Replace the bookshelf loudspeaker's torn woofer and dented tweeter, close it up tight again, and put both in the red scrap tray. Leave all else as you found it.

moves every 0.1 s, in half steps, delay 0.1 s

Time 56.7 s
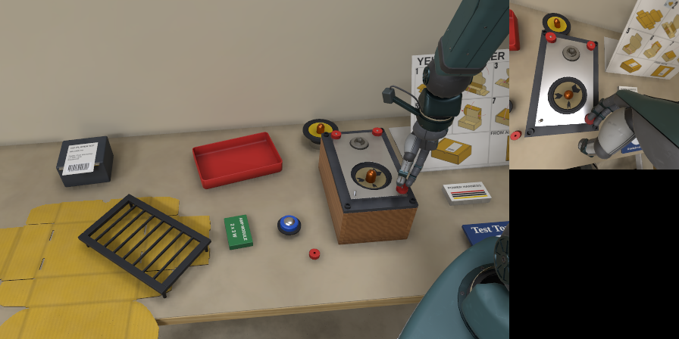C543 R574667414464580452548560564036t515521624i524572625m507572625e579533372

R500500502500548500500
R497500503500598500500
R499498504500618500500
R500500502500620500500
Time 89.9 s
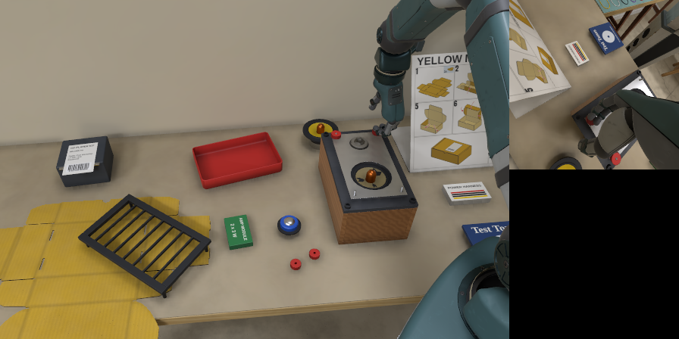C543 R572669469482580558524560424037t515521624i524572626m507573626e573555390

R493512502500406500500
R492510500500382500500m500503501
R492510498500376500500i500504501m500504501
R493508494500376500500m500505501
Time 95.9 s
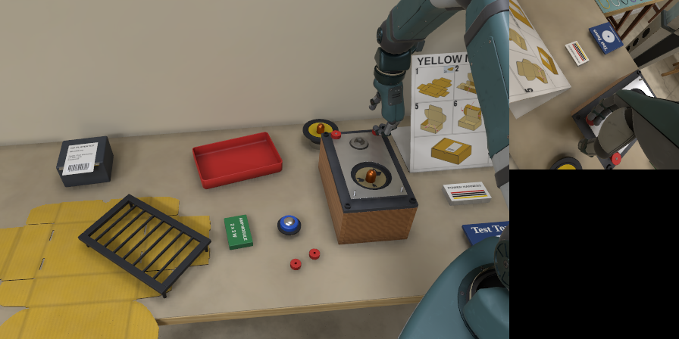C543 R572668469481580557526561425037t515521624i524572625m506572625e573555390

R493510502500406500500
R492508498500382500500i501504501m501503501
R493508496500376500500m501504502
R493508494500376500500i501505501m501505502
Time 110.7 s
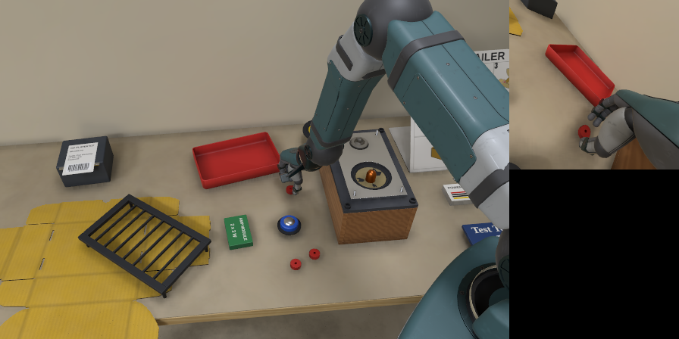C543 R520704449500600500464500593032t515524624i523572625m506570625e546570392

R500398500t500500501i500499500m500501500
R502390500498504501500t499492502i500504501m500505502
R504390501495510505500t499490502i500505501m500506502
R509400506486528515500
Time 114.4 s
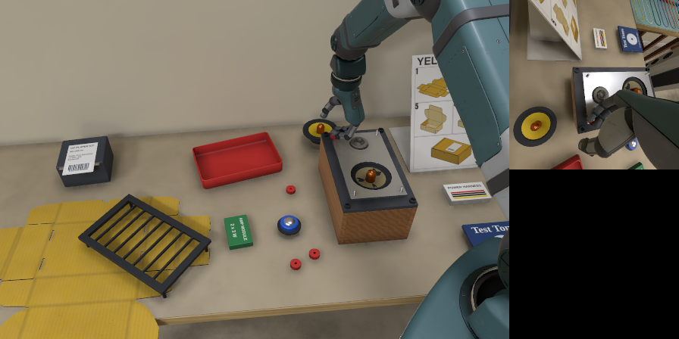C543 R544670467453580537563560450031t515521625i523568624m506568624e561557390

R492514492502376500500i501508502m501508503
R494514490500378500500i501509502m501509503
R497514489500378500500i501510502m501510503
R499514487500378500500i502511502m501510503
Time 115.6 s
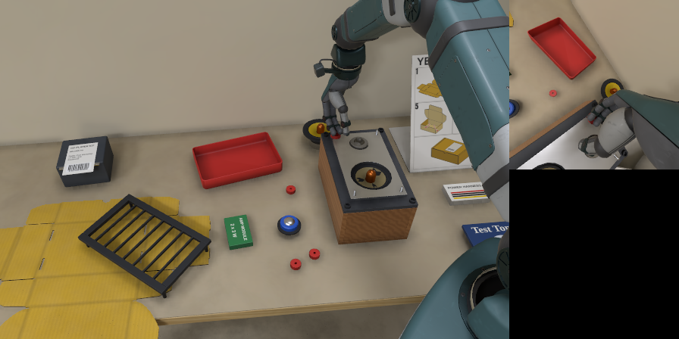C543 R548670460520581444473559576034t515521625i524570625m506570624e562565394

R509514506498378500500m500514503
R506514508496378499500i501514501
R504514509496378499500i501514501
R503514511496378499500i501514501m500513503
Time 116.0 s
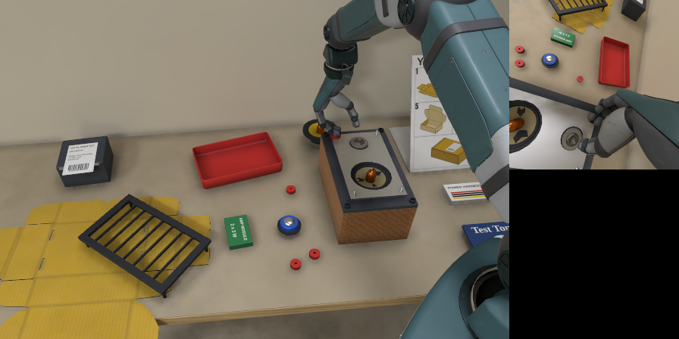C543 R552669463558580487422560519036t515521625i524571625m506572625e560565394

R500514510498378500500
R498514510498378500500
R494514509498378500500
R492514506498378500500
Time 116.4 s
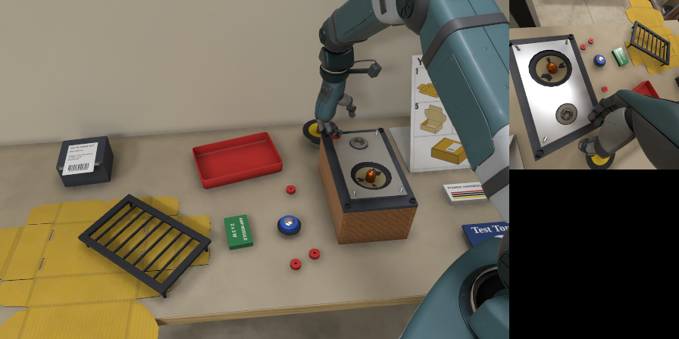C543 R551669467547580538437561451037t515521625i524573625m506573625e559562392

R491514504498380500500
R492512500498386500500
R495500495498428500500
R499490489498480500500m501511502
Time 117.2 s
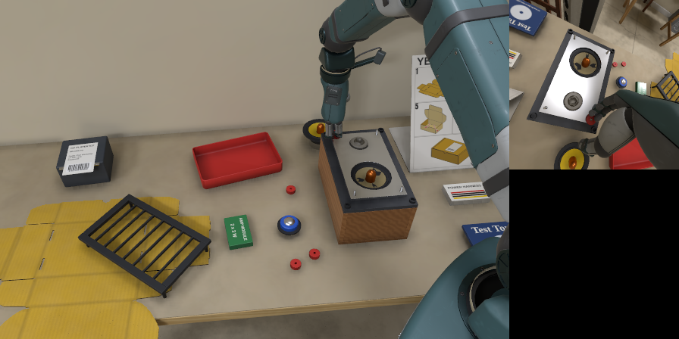C543 R549667467528580553462560429047t515521625i525582627m507583628e559558390

R502502499500620500500i499495500m499491498
R503500497500620500500i499494499
R503500495500620500500i499494499
R501500496500620500500i499495499
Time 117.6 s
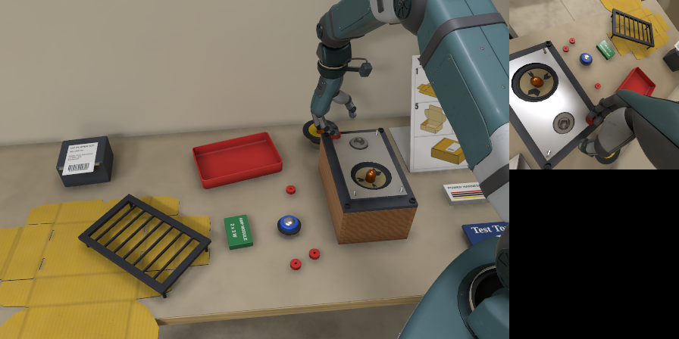C543 R550667465558580518424560476039t515521625i524577627m506573626e558563392

R499500496500622500500
R497500495500620500500
R497500497502620500500
R497500497502620500500
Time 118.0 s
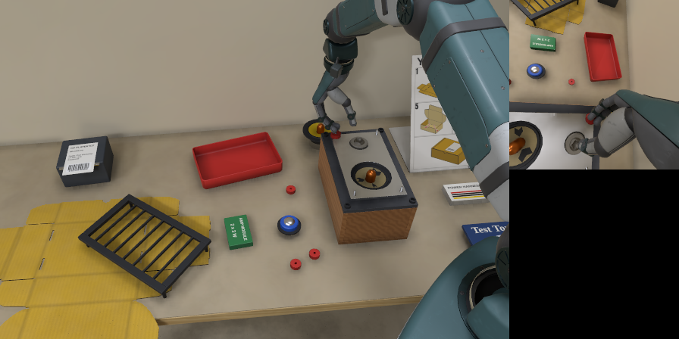C543 R550667462550580466434561544037t515521625i524573626m506573626e560565394

R497500497500622500500
R496500499500620500500
R496500501500620500500
R496500501500612500500
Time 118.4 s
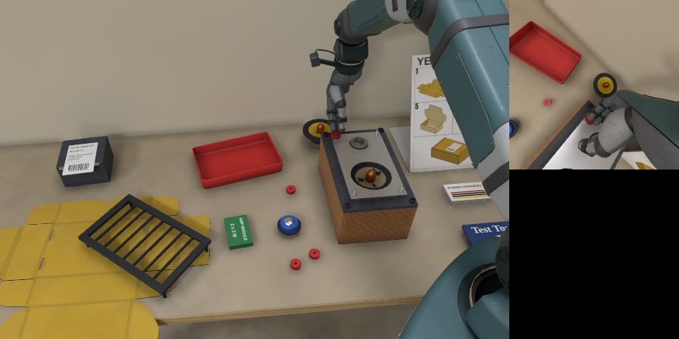C543 R547667461499580440502560580037t515521625i524572626m506573626e563564393

R498500500500572500500
hold
hold
hold
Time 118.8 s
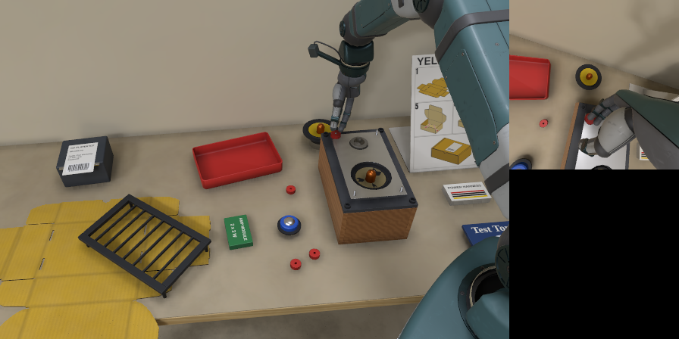C543 R546667461473580446535560572037t515521625i524572626m506573626e564561392

R498502501500550500500
R498500501500600500500
R498500501500618500500
R497500503500618500500
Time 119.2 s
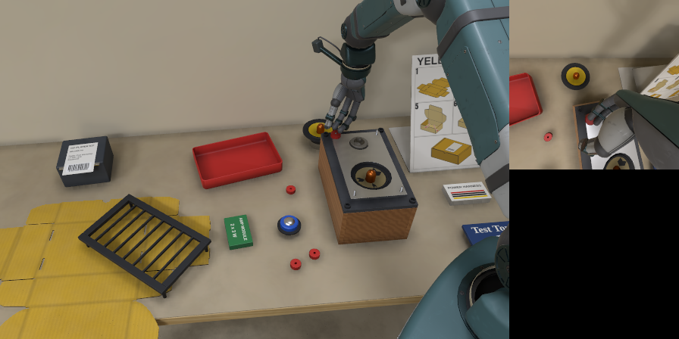C543 R545667462456580459558560555037t515521625i524572626m506573626e564559392

R499500506500620500500
R499500504500622500500
R501500502500622500500
R503500505500620500500
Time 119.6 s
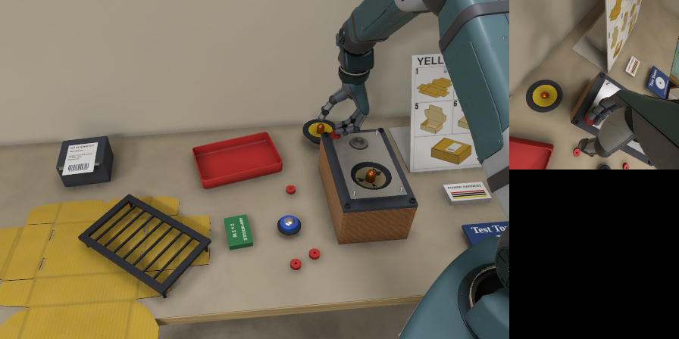C543 R544667465442580515577560481037t515521625i524572626m506573626e563555389

R503502505500620500500
R501508504500614500500
R499516506500572500500
R498520508500518500500
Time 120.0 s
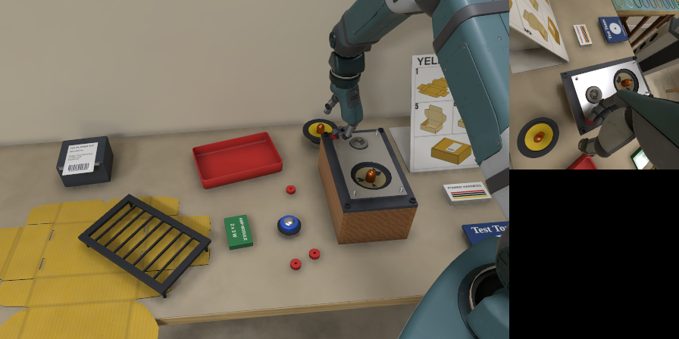C543 R545668467468580551543560433037t515521625i524572626m506573626e561555389

R495514503500454500500
R494510500500404500500
R493510496500382500500
R493508494500378500500i501505501m501504501
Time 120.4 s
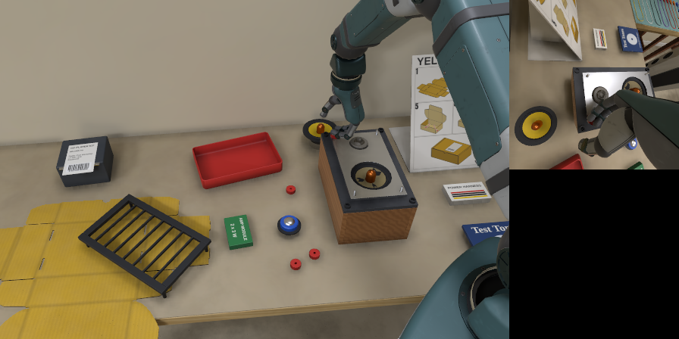C543 R544670467453580537563560451033t515521625i523569625m506569625e561557390

R496508493500376500500m501505501
R498508491500378500500i501506500m501506501
R500508490500376500500i501507501
R502508490500376500500m500507502
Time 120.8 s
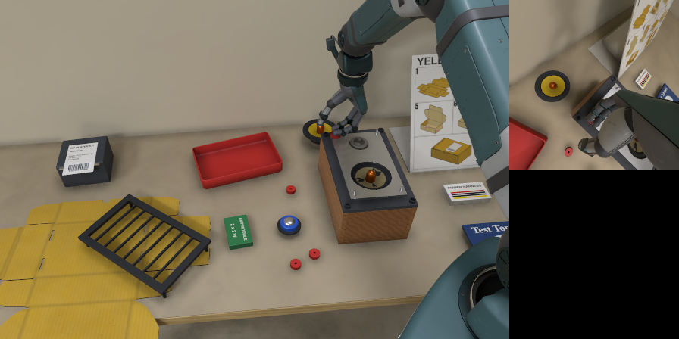C543 R543670463441580486578560518033t515521625i524569624m506569624e563558391

R504508491500378500500i501507502m500507502
R506510491500378500500m500508502
R508510494500376500500i501508501
R510510494500376500500m501508502
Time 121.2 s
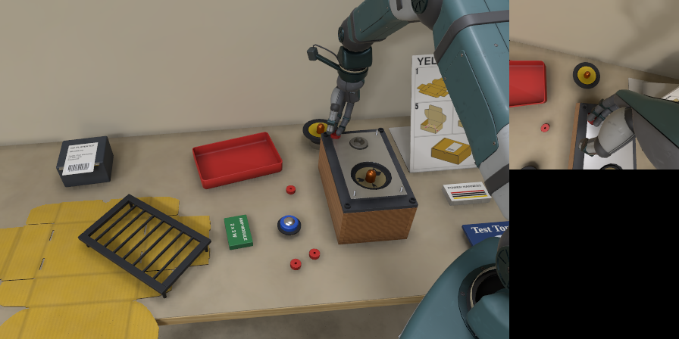C543 R545669460474580446535560572034t515521625i524570625m506570625e564561393

R511510497498376500500i501509501m501509502
R511510499498378500500i501509501
R510510502498378500500i501509501m500509502
R511510505498376500500i501510501m500510502
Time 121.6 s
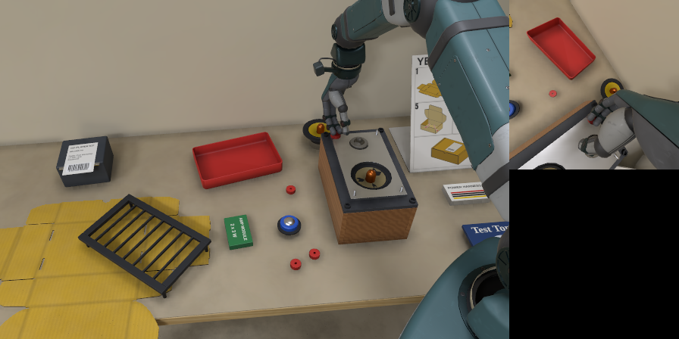C543 R549669460526580446466560573034t515521625i524571625m507571625e562565394

R509510506498376500500
R508510508498376500500
R506512510498376500500i501510501m500510502
R503512511498376500500
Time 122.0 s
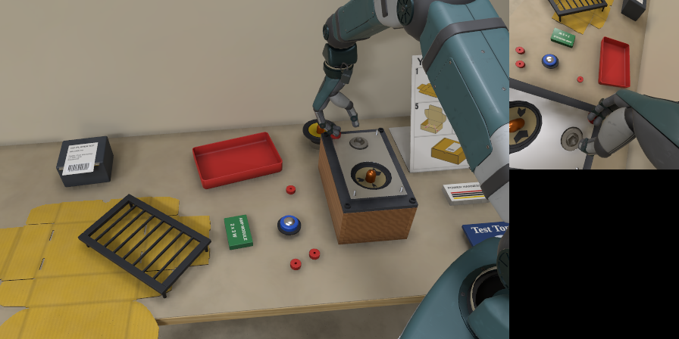C543 R552669463559580487422560518036t515521625i524572625m507572625e560565394

R500512510498378500500
R498512510498378500500i500510502
R496512509498376500500
R494512507498376500500m500510503
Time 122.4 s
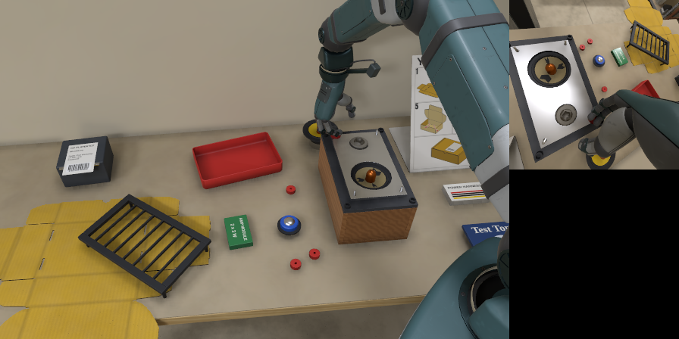C543 R551669467548580537437560451036t515521625i524572625m506572625e559563392

R493512504498376500500i501510501
R493512502500384500500
R495500497500426500500m501509502
R498490491498480500500
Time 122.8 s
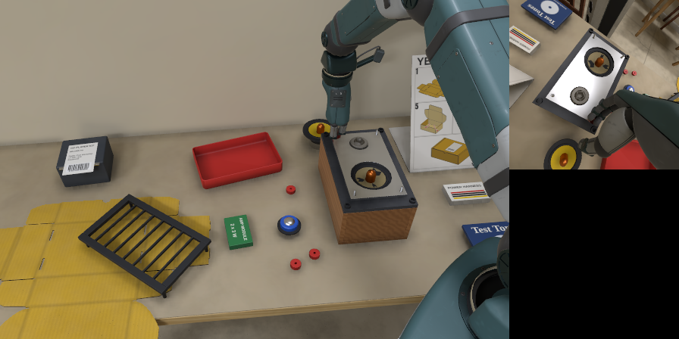C543 R548669469505579561494561421037t515521625i523573626m506573626e559558390

R502490492498544500500
R503494495500592500500m500502500
R504498499500616500500i500495500m500494499
R504500499500620500500i499492499m500492498
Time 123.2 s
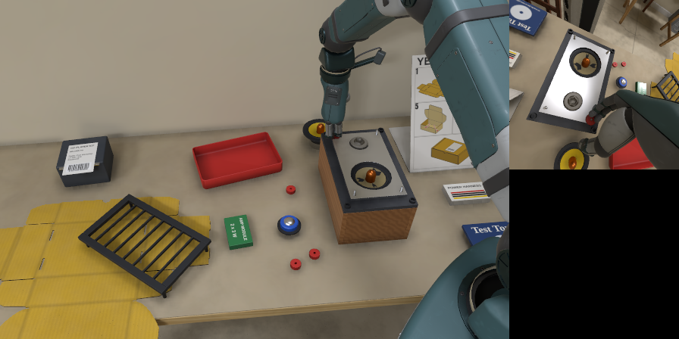C543 R549667467528580553463560429045t515521625i524581626m507580627e559558390

R503502497500620500500i499492499
R503500495500622500500
R501500494500622500500
R501500496500612500500
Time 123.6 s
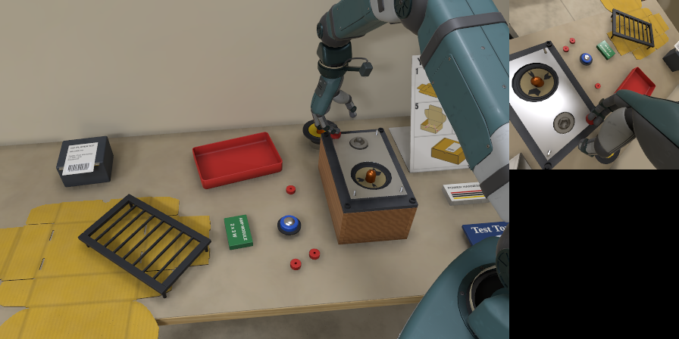C543 R551667464559580511422560485037t515521625i524573626m507573625e558562392

R500500498500570500500
R500500500500526500500
R498500500
hold
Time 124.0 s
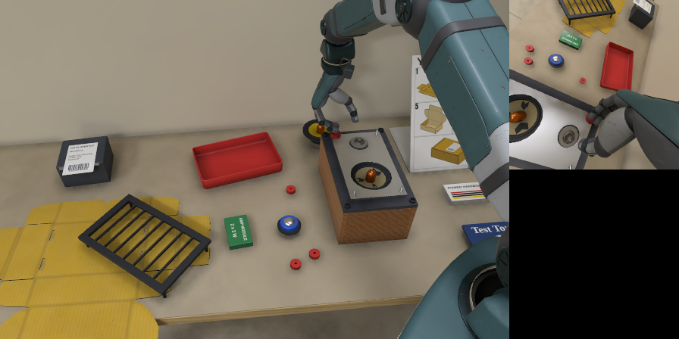C543 R551667463559580485422560519037t515521625i523573626m507573625e559565393

hold
hold
R499500498500550500500
R499500496500600500500
R499500498500620500500
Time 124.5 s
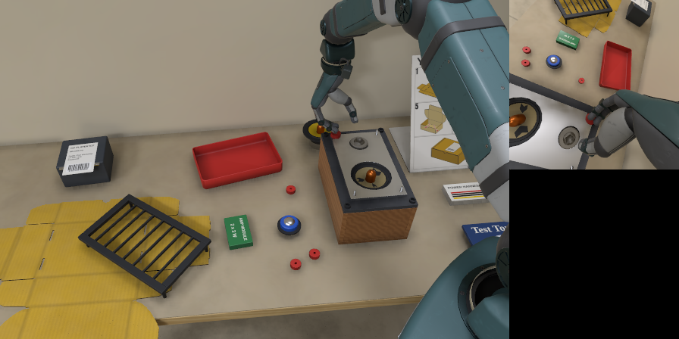C543 R550667463556580478426560529037t515521625i523573626m507573625e560565393

R499500498500620500500
R497500497500620500500
R494500499502620500500
R496500501502622500500
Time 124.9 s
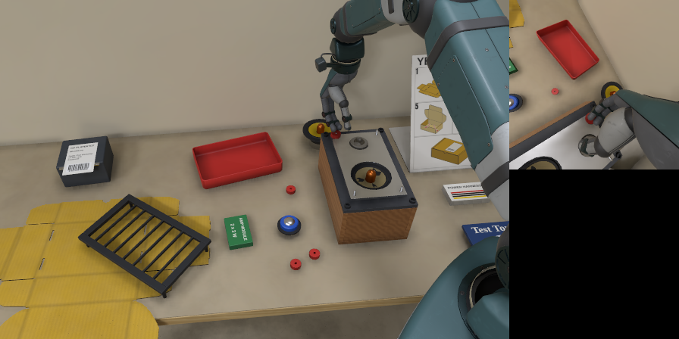C543 R548667461519579442476561576037t515521625i523573626m507573625e562565394

R496500501500622500500
R498500501500620500500
R496500501500620500500
R497500503500620500500
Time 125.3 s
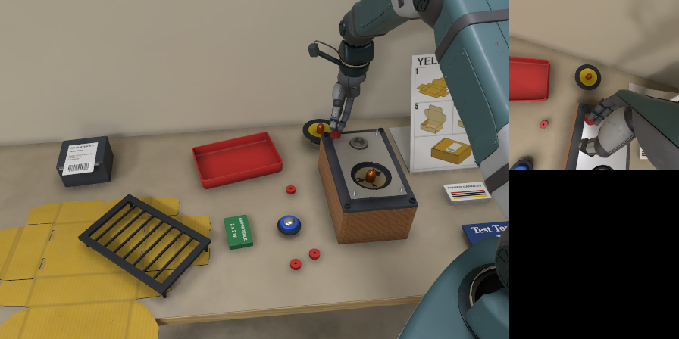C543 R545667461467580450544560567037t515521625i523573626m507573625e564560392

R497500503500620500500
R499500504500620500500
R499500504500620500500
R501500504500622500500
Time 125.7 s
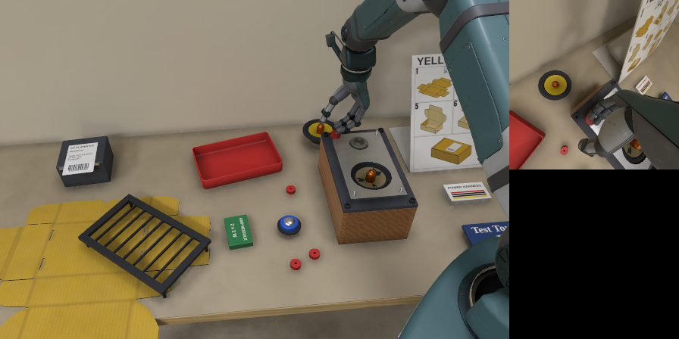C543 R544667464440580494579560508037t515521625i523573626m507573625e564556390

R501500504500620500500
R501504502500620500500
R503508505500612500500
R500516506500572500500
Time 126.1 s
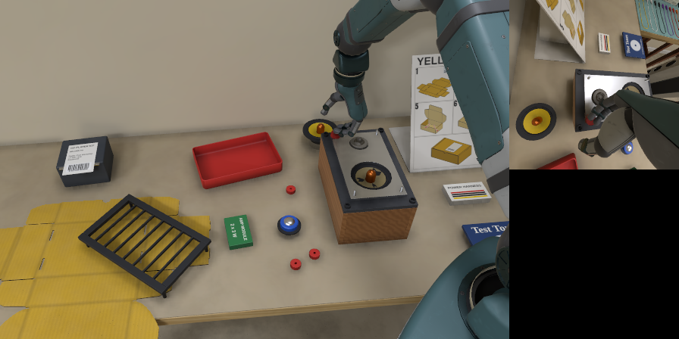C543 R545667466458580544556561443037t515521625i523573626m507573625e562554388

R498520508500518500500
R495514505500454500500
R492510500500404500500
R493510496500382500500m500503501
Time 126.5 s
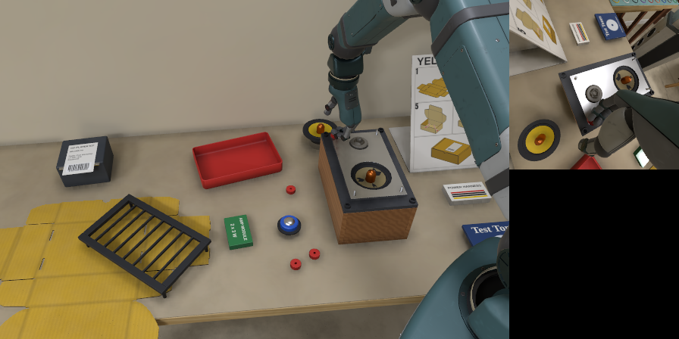C543 R545669467470580553539560431034t515521625i523570625m507570624e561557390

R493508494500378500500i501504501
R496508493500376500500i501505501m500505502
R498508491500376500500
R500508490500376500500i501506501m500506502
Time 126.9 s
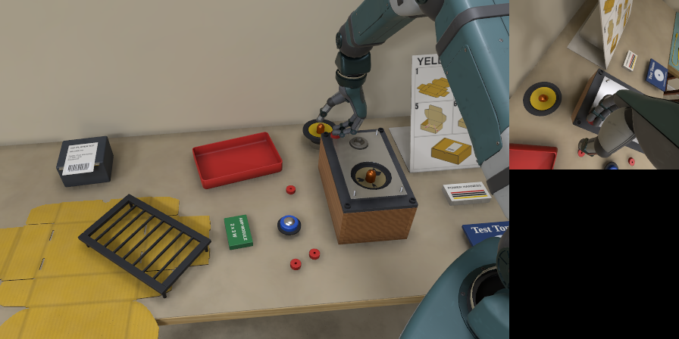C543 R543669465440580506579560491033t515521625i523569625m506569624e563557390

R502508490500378500500m500507502
R504508491500378500500i501507501
R506510491500376500500i501507501m500508502
R508510492500378500500i501508501
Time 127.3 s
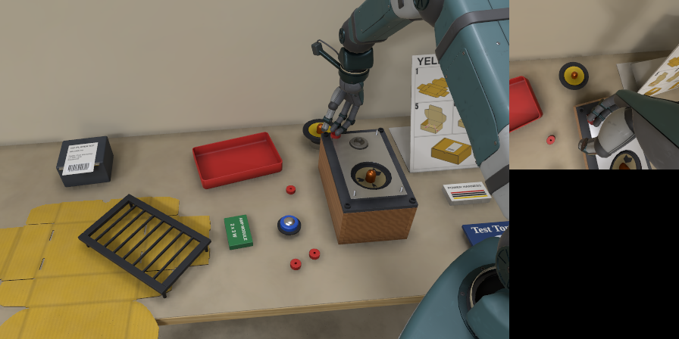C543 R544669461458580457556560557034t515521625i524570625m506570625e564561392

R510510494500378500500m500509502
R511510497498376500500i501509501m500509502
R511510499498376500500m500510502
R512510501498378500500i501509502
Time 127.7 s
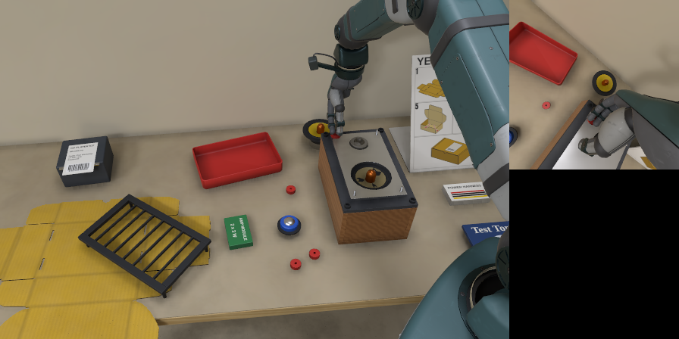C543 R547669460507580441491560580034t515521625i524570625m506570625e563564394

R511510505498378500500i501509502m500510502
R509510506498376500500i501509502m500510502
R508512508498376500500i501510501
R506512510498378500500
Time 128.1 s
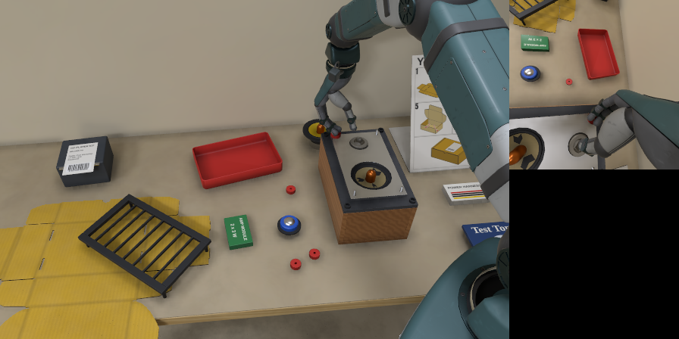C543 R550669461547580463438560551035t515521625i524571625m506571625e560565394

R504512509498378500500
R501512511498376500500i501510501m500510502
R500512510498376500500i501510501
R498512510498378500500m500509502
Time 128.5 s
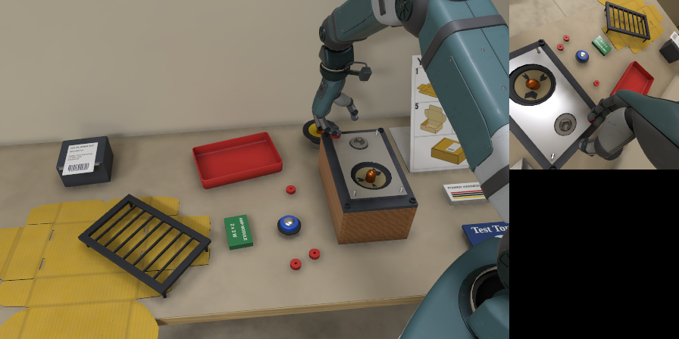C543 R551669465557580520424560475036t515521625i524572625m506572625e559563392

R496512507498378500500i501510501
R495514505498376500500
R493512502498384500500
R495500497498426500500
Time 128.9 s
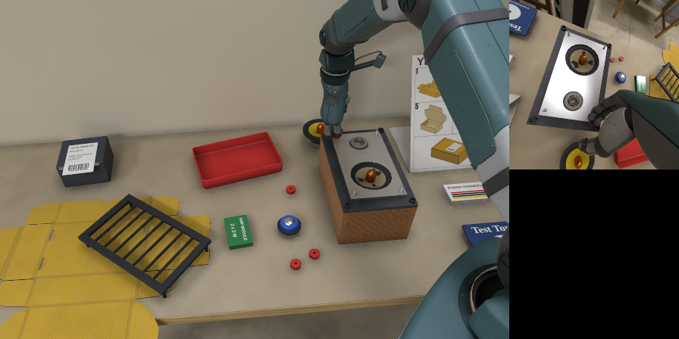C543 R549669468527580554464561429036t515521625i524572625m506573625e559559391

R498488491
R500490492500494500500
R501494496i501503500m501500500
Ri500494500m500494499
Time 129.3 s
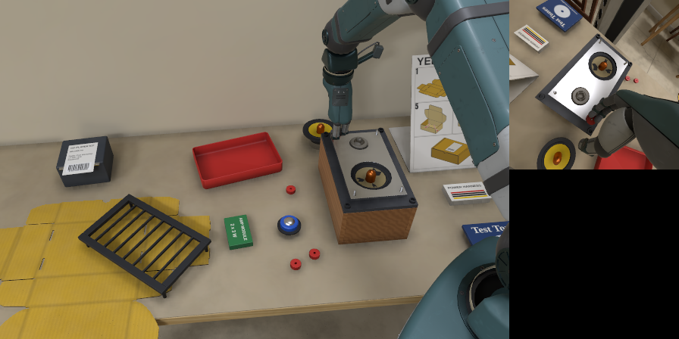C543 R547667468502580560498560420044t515521625i525580626m506580627e559556389

Ri499492499m500492498
R500500500500508500500i499493499
R502500499500550500500
R502500499500594500500m500499500
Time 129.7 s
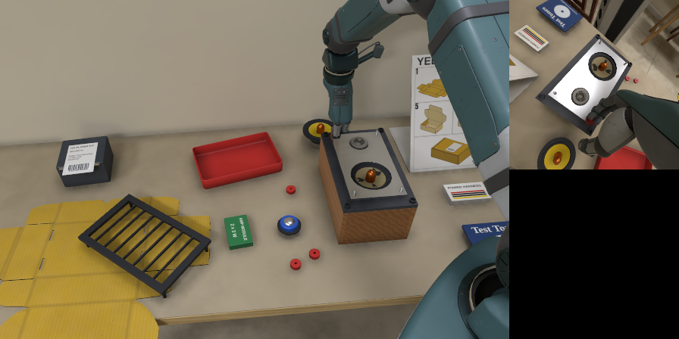C543 R547667467503580560496560420038t515521625i524574626m506573625e559556389

R502502499500616500500i500499500
R502502499500620500500
R503500497500620500500
R503500497500620500500
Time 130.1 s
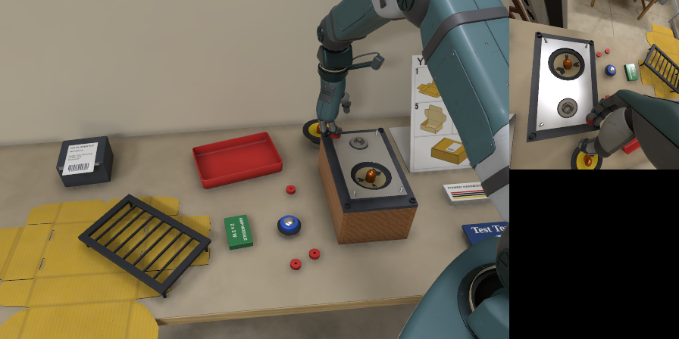C543 R550667466544580541441560446036t515521625i524572625m506573625e558560391

R501500496500622500500
R501500496500622500500
R499500496500620500500
R499500496500620500500
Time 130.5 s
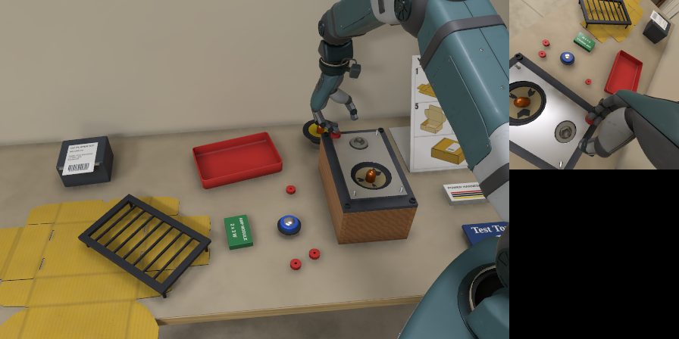C543 R551667464560580491421560512036t515521625i524572625m506572625e559564393

R497500495500620500500
R497500495500620500500
R497500497500620500500
R496500499502622500500
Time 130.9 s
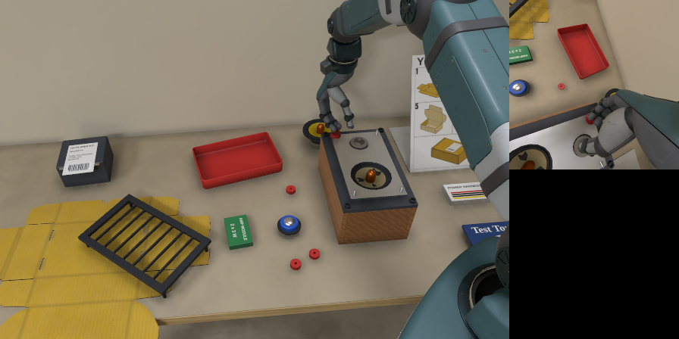C543 R549667461531580448459561568036t515521625i524572625m506572625e562565394

R496500501502622500500
R496500501500620500500
R495500503500620500500
R495500503500620500500
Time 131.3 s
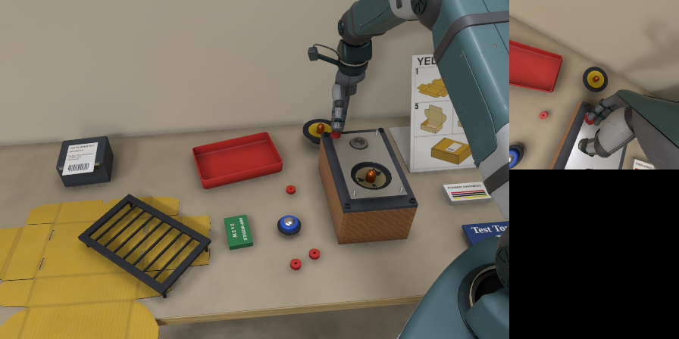C543 R546667461479580444528560575036t515521625i524572625m506572625e564561393

R497500503500620500500
R497500503500620500500
R497500503500620500500
R499500504500620500500
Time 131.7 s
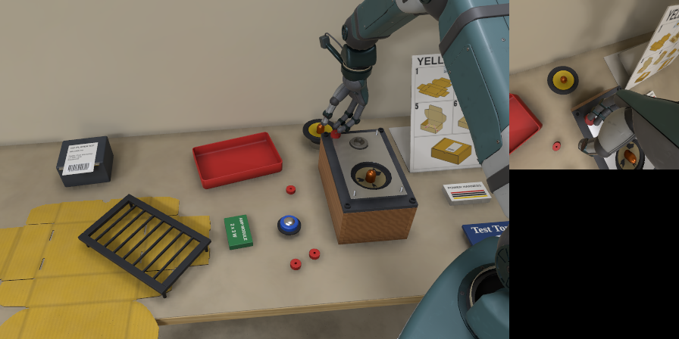C543 R544667463443580481576560525036t515521625i524572625m506572625e564557390

R501500504500622500500
R503500505500622500500
R503504503500620500500
R501508502500612500500
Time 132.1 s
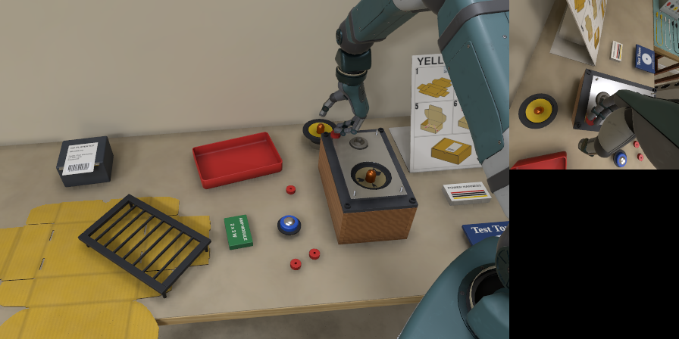C543 R544667466450580533567560456036t515521625i524572625m506572625e562554388

R499514506500572500500
R498520508500518500500
R497514503500456500500
R494510500500406500500
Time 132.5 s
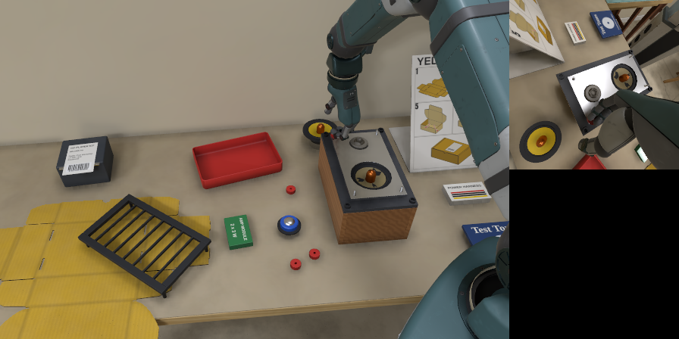C543 R545669468473580554536560429034t515521625i524570625m506571624e560556389

R492508498500382500500i500503501
R493508494500380500500i500504501m500504502
R496508493500378500500i500505501m500505502
R498508491500378500500i500506501
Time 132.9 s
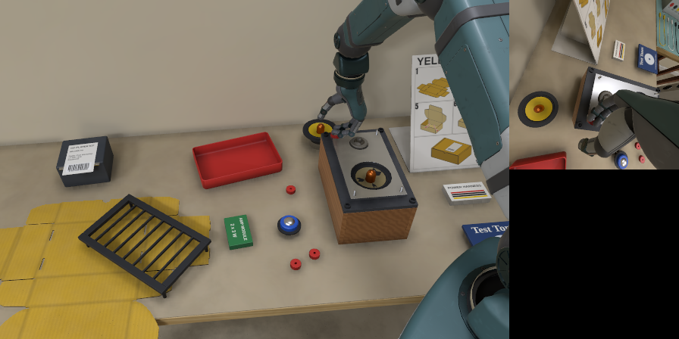C543 R543669466443580520575560473033t515521625i524569625m506569624e562557390

R500508490500378500500m501506502
R502508490500378500500i501507501m501507501
R505510489500380500500
R506510491500380500500i501508501m501508501
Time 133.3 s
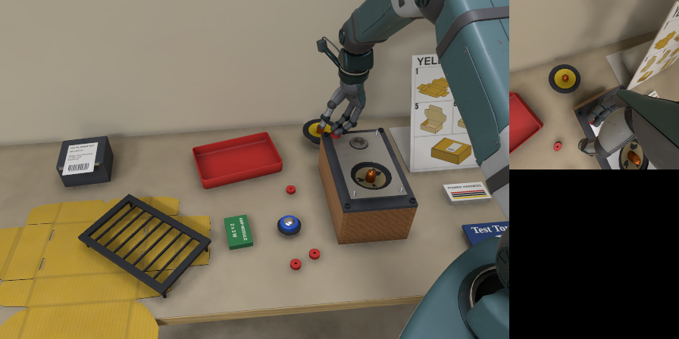C543 R543669462445580474572560534033t515521625i523570625m506569625e564559392

R508510494500378500500m501508502
R510510494500378500500i500509501m501509502
R511510497498378500500m501509503
R511510499498378500500i500510502m501509503
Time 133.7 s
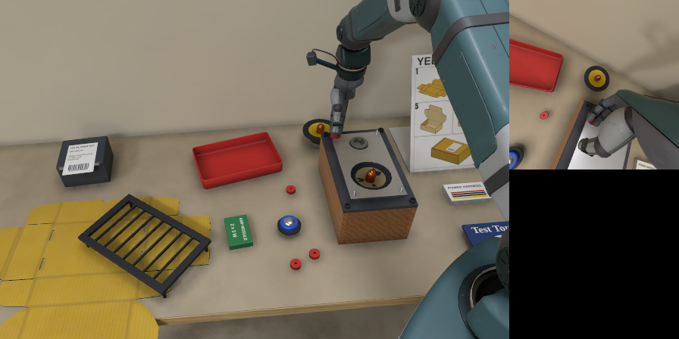C543 R546669460491580441512560579034t515521625i524570625m507570624e563563393

R510510500498378500500m501509503
R510510502498378500500m500510503
R509512506498378500500i501510501m500510502
R506510508498386500500
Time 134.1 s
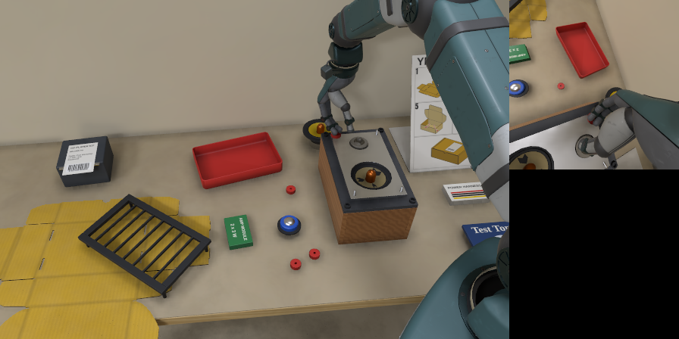C543 R550669460540580456446560560035t515521625i523571625m507571625e561565394

R500500506498428500500
R497490505498472500500i501510501
R495490503i501508501
hold
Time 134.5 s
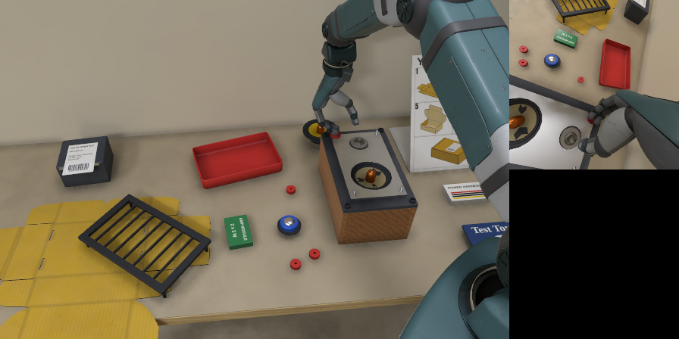C543 R551668463557580483424560524041t515521625i524577626m507577627e560565393

Ri501501500m500496499
Ri501499500m500493499
Ri500497499m500493498
R500502500514522503500i500495499
